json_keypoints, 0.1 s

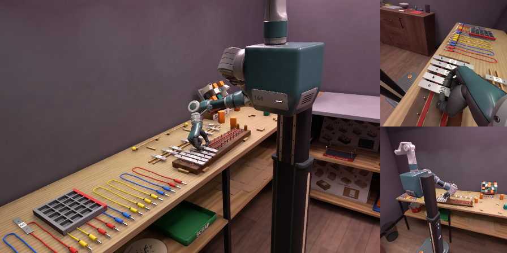R -28 -436 52, -15 48 -87, 98 18 -7, 9, tips 18 30 108, 19 62 109, 7 45 62, -10 42 56, -22 42 51. Base. Camera 923 562 670, -62 -71 -34, -74 67 -6
{"arm": {"points": [-10.5, -493.3, 156.2, -42.4, -438.8, 53.1, -14.1, -433.7, 51.1], "thumb": [18.3, 29.5, 107.6], "index": [18.7, 61.6, 108.5], "middle": [6.8, 45.2, 62.4], "ring": [-9.9, 42.5, 55.8], "little": [-22.1, 42.2, 50.7]}, "base": [0.0, 0.0, 0.000]}

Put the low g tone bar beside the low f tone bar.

{"arm": {"points": [-10.6, -494.2, 149.0, -38.1, -438.3, 45.9, -18.5, -434.8, 44.5], "thumb": [18.2, 37.5, 103.5], "index": [19.3, 53.7, 104.7], "middle": [6.8, 44.3, 63.0], "ring": [-10.0, 42.6, 55.7], "little": [-21.7, 42.2, 50.6]}, "base": [0.2, 0.0, 0.000]}
